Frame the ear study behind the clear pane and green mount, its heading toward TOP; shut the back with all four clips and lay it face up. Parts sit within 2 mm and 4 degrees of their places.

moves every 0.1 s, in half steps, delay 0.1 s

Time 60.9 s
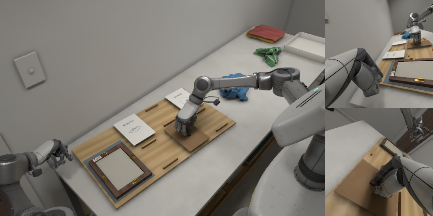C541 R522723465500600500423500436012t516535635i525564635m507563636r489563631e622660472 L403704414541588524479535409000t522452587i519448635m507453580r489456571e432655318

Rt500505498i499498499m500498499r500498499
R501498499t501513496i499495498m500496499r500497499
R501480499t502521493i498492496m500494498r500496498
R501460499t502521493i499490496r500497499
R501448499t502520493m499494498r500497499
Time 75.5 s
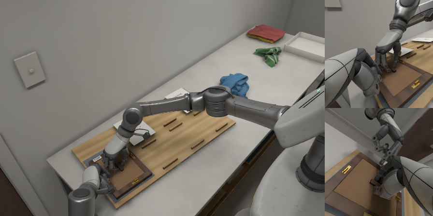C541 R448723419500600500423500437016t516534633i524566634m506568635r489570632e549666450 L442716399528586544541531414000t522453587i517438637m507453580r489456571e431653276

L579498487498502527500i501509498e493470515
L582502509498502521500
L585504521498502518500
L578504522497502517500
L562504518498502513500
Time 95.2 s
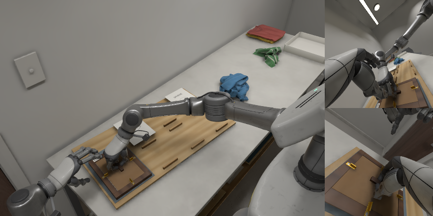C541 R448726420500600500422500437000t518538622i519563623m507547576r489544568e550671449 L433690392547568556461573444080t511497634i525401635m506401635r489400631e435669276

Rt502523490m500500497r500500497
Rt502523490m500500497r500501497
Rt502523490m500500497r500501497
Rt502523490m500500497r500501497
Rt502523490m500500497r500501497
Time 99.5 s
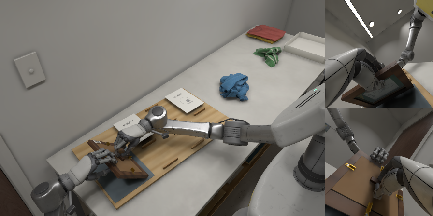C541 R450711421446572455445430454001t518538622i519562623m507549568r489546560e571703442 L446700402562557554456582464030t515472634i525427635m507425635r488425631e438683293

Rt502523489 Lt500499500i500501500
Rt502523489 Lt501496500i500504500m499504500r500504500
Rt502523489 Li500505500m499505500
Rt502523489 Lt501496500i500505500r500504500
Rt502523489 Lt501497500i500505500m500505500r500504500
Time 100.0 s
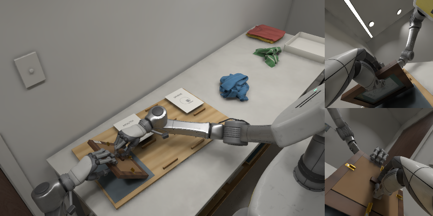C541 R450711421446572455445430454001t518538622i519562623m507549568r489546560e571703442 L446700402562557554456582464023t515469634i525430635m506429635r488428631e438683293

Rt502523489 Lt500497500i500505500m500504500r500504500
Rt502523489 Lt500497500i500505500m500505500r500504500
Rt502523489 Lt501497500i500505500m500505500r500504500
Rt502523489 Lt500501500i500501500m500505500r500504500
Rt502523489 Lt500496499i500503499m500500499r500506500
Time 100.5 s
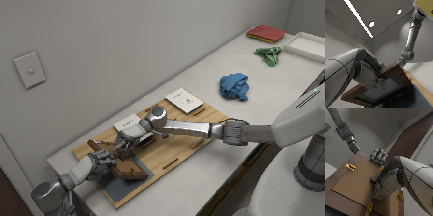C541 R450711421446572455445430454001t518538622i519562623m507549568r489546560e571703442 L446700402562557554456582464014t516466634i525436636m506436636r488434631e438683293

Rt502523489 Lt502482494i499509496m500503498r500506500
Rt502523489 Lt503470489i498515494m500506497r500504499
Rt502523489 Lt504467486i497517493m500508497r500506498
Rt502523489 Lt504467486i497518492m500508496r501507497
Rt502523489 Lt504468486
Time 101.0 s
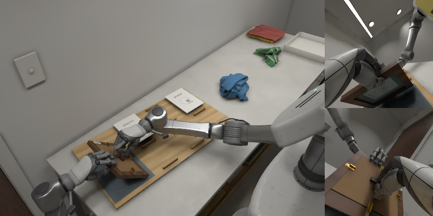C541 R450711421446572455445430454001t518538622i519563623m507549568r489546560e571703442 L446700402562557554456582464011t516464634i525437635m506437635r488437632e438683293

Rt502523489 Lt503468486
Rt502523489 Lt504468486
R503498500t502520491i504482490 Lt504468486m499508497
Rt500509497i501492496 Lt504468486
Rt500499500i500500501 Lt504468486
Ri500501500 Lt504468486
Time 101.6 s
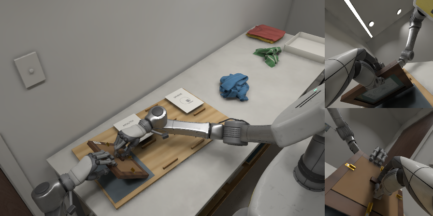C541 R450711421446572455445430454002t518538623i519563623m507549568r489546560e571703442 L446700402562557554456582464011t516464634i527438635m506437635r489437632e438683293

Lt504468486
Rt500500499i500501499 Lt504468486
Rt500499499i500502499 Lt504468486
Rt499495499i499506500m500499502r500499502 Lt504468486
Rt499491499i499509500m500498507r500499506 Lt504468486
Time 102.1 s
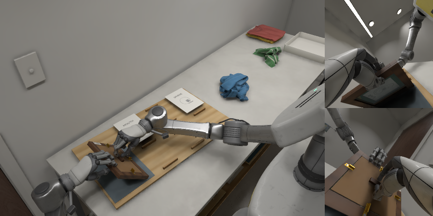C541 R450711421446571455445430454006t517535622i519565623m507549568r489546560e571703442 L446701402562557554456582463011t516464634i527438635m506437635r489437632e438683293

Rt499493500m500498508r500499506 Lt504468486
Rt499497500m500499508r500499506 Lt504468486
Rm500500505r500499505 Lt504468486
Rt500499500i500502500m500501504r500499504 Lt504468486
R511486506t499495500i499505500 Lt504468486
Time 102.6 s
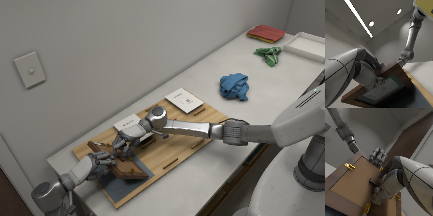C541 R450711421446571455445430454016t516528622i518574623m507546578r489544569e571703442 L446700402562557554456582463011t516464634i527438635m506437635r489437632e438682293

R524472516 Lt504468486
R542458529503502500500r500500501 L504490501497500506500t504468486
R559450540506504497500 L506482503491498511500t504468486
R576454549511506494500 L508470503484500518500t505468486i495518492
R589466551517508492500 L510464504479500524500t505468486
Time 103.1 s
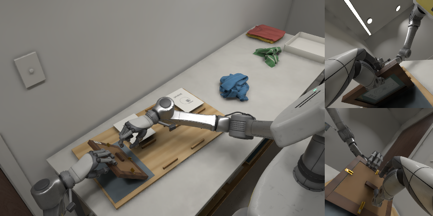C541 R459702428446574459443432453024t515523622i517579623m507547580r489544571e578700448 L446699403558563551452578459011t516464634i526438635m506437635r489437632e437680292

R593476549520510489500e587464549 L510456507476500527500t505468486
R594480551521512488500 L510456507474500528500t505468486
R593480552521512488500 L510460507474500528500t505468486
R593480552521512488500 L511466509476500529500t504468486
R591480551523512486500 L511472509476500529500t504468486
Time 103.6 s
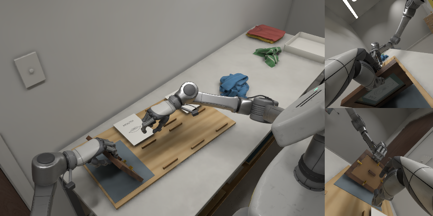C541 R483697442451585479432448449024t515523622i517579623m507547580r489544571e602689461 L448691404541585534436553445011t516464634i523437635m506437635r489438631e431661293

R590482549523512486500 L513480507477500528500t504468486i499519493m500507497
R591482551521512488500 L513484507476500529500t504468486
R591482551521512488500 L513484507476500529500t504468486
R591480551523512486500e576440507 L513482507476500529500t504468486r499506497
R590482549523512486500 L513486507476500529500t504468486i497518492
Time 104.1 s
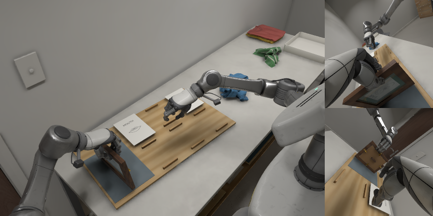C541 R506693456460591502421466449024t515523622i517579623m507547580r489544571e626672467 L449688406517598513426521437011t516464634i525437636m506437635r489438631e428643300

R590482549521512488500 L513492507476500529500t504468486
R590482549521512488500 L508498506477500531500t504468486
R587482546521512488500 L507508504477500531500t504467486
R582484543520512486500 L506516503476500529500t504467486
R565486535517510489500 L517526512476500529500t504467486
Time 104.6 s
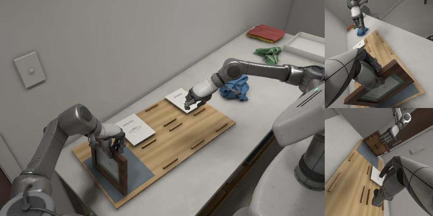C541 R530689470471593524413485453024t515523622i517579623m507547580r489544571e647655465 L450689407490599491425487436011t516465634i525438635m506438635r488438631e430629311

R544490525511506492500 L534532526476500529500t504467486r501505498
R524494513 L550540540476502529500t504467486
R510498504501500499500 L556546546476500529500t504467486r500504498
L555554544476500529500t504467486
L552558539476500529500t504468486
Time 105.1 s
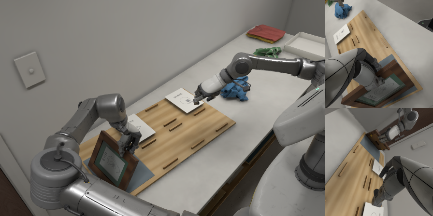C541 R539688476477592532411492456024t515523622i517579623m507547580r489544571e655647462 L461700416463587468434451444011t516464634i525437635m506437635r488437631e440622341

R499496496 L545562534476502529500t504468486
L541564530478500529500t503469487
L535562524480500525500t503470487m500509495
L529556519484500521500t503471487i497521491m500510495
L520544512490502513500t503471488i497522491
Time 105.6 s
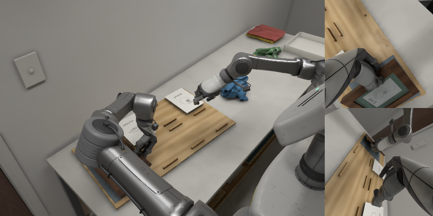C541 R538688475477592532411493456024t515523622i517579623m507547580r489544571e655647462 L469713423445568452448427456011t517462633i525435636m506435636r488435632e455625362

L513530507497502506500t503472488
L507522504501500499500t502472488i496523490r501509496
L506522503506500494500t502473489
L506520503510500490500t502473489i496524490m499512494
L506518500514502486500t502477492i497521492m499510495r500508497
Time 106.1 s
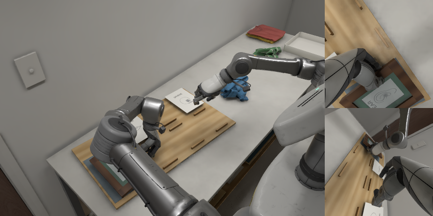C541 R538688475477592532411492456024t515523622i517579623m507547580r489544571e655647462 L472720425442564450452423458012t517462632i525433637m507435636r489434632e462631370

L504514501516502482500t501490497i498509497m500504498r500503499
L501510499516502479500t500499500i499500500m501499500r500499500
L500508497516500479500i499500500m501499500
L500504497517500480500t500498499i500500499m500500499r500501499
L500498497514500486500t500498499m499501498
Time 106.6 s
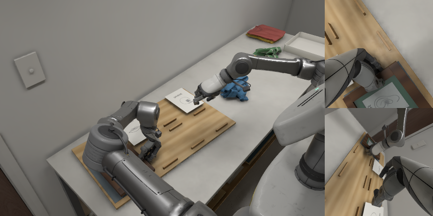C541 R538688475477592531411492456024t515523622i517579623m507547580r489544571e655647462 L473724426451577458442436450022t516468634i526430637m507430638r489431632e456634364

hold
Lt501496499m500502499
Lt500500501i499506498m500504498r500502499
Lt500495500i499508498m500505498r500506499
Lt500494499r500507499
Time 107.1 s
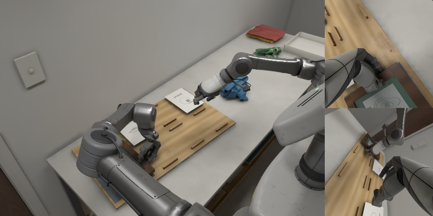C541 R538688475477592531411492456024t515523622i517579623m507547580r489544571e655647462 L473724426453579461440439448021t515469634i525432636m507431636r489433632e454634362

R499498496 Lt500493498r500505500
R497496494 Lt500494498m500502500r500501500
Lt500494498r500502499
Lt500495499m500501500
Lt500496499
Lt500497500i499502500r500501500
L500496497t500498500i500501500
L503478500t500499500i500501500m500501500r500500499
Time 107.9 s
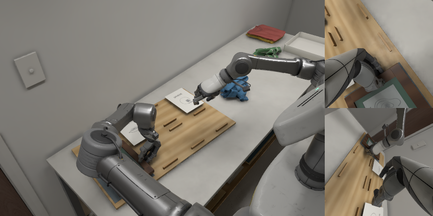C541 R538687475477592531411492456024t515523622i517579623m507547580r489544571e655647462 L474724426454579461440439448016t516467633i525435635m507434635r489438631e454634362

L506454503i500500499m500501500r500500499
L503424500t500501500i500499500m500499500r500499500
L497404491503500497500t499503500i500496500m500496500r500495501
L480402474513498496500t499507500i500493500m500492500r500489501
R499498496 L465414459521496493500t499504500i500496500m500496500r500493500
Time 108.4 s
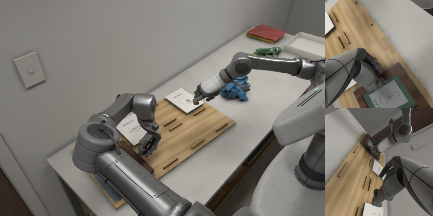C541 R538687475477592531411492456024t515523622i517579623m507547580r489544571e655647462 L474710426454580462439440448017t516467634i525434635m507433635r489436631e453626359

L453438449530496493500t499505500i500495500m500496500r500493500
L451458444534496492500
L451468441537494489500t499506500i500494500m500494500r500494500e443490376
L451468441537494489500t499504500i500497500m500497500r500497500e452494371
L451470441537494489500t499506500i500495500m500495500r500495500
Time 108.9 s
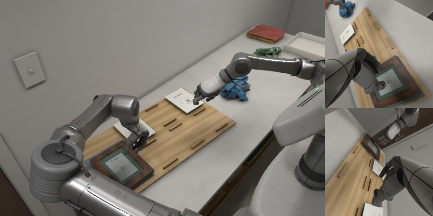C541 R538687475477592531411492456024t515523622i517579623m507547580r489544571e655647462 L463695415461590483438460432033t515474634i525426635m507426635r489425631e437616332

L451470441535494491500t499503500i500497500m500497500r500497500
L451470441535494491500t499505500i500495500m500494500r500495500
L450472443537496492500i500497500m500497500r500497500
L451472444538496491500t499505500i500495500m500495500r500495500
L455474449533496490500t500503500i500497500m500498500r500497500
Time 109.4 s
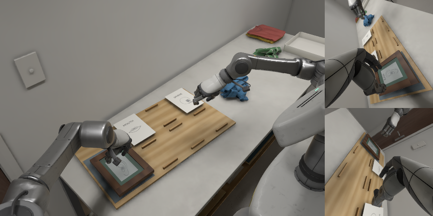C541 R538687475476592531411492456024t515523622i517579623m507547580r489544571e655647462 L451688402468594513439490421047t513482634i525419635m507418635r489418631e430619297

L465482459526496492500t499505500i500495500m500495500r500495500
L478488474518498496500t499505500i500495500m500495500r500495500
L490494487t500503500
Lt500500501
Lt500499500
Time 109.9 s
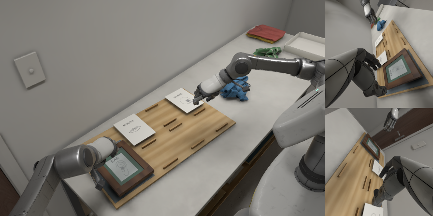C541 R538687475477592532411493456024t515523622i517579623m507547580r489544571e655647462 L443683394473591531441510420060t512488634i525412635m507412635r488411631e431624276

Lt500499500
hold
hold
L500500497
hold
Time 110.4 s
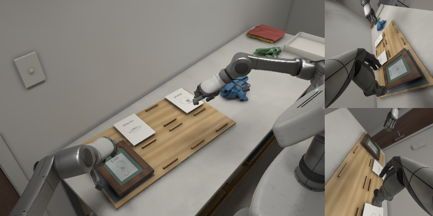C541 R538687475477592532411493456024t515523622i517579623m507547580r489544571e655647462 L443683394473591531441510420059t512487634i525411635m507411635r488411631e431624276

hold
hold
hold
hold
hold
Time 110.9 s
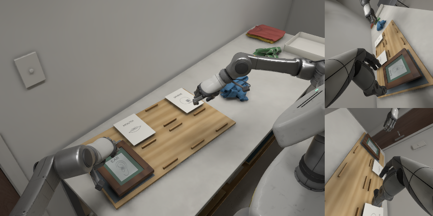C541 R538687475477592531411493456024t515523622i517579623m507547580r489544571e655647462 L443683394473591531441510420059t512487634i525411635m507411635r488411631e431624276

done
